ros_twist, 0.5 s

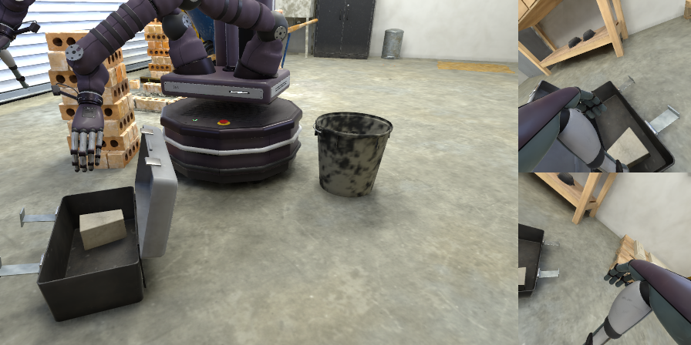R 628 -450 427, 0 0 -100, 100 0 0, 114, tips 15 -24 137, 21 109 141, 4 109 141, -13 110 136, -28 111 118. L 673 -165 264, 10 -13 -99, -81 -58 0, 98, tips 15 15 139, 21 -99 141, 4 -98 141, -13 -99 136, -28 -102 121. Camera 1350 582 649, -85 -29 -43, -32 95 0

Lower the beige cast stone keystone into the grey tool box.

right_twist: {linear: {x: 0.000, y: 0.000, z: 0.000}, angular: {x: 0.00, y: 0.00, z: 0.00}}
right_gripper: {position: 0.114}
right_thumb: {thumb_x: 0.000, thumb_y: 0.000, thumb_z: 0.000}
right_index: {index_x: 0.000, index_y: 0.000, index_z: 0.000}
right_middle: {middle_x: 0.000, middle_y: 0.000, middle_z: 0.000}
right_ring: {ring_x: 0.000, ring_y: 0.000, ring_z: 0.000}
right_little: {little_x: 0.000, little_y: 0.000, little_z: 0.000}
left_twist: {linear: {x: -0.010, y: -0.025, z: 0.033}, angular: {x: 0.00, y: 0.00, z: 0.00}}
left_gripper: {position: 0.098}
left_thumb: {thumb_x: 0.000, thumb_y: 0.000, thumb_z: 0.000}
left_index: {index_x: 0.000, index_y: 0.000, index_z: 0.000}
left_middle: {middle_x: 0.000, middle_y: 0.000, middle_z: 0.000}
left_ring: {ring_x: 0.000, ring_y: 0.000, ring_z: 0.000}
left_little: {little_x: 0.000, little_y: 0.000, little_z: 0.000}
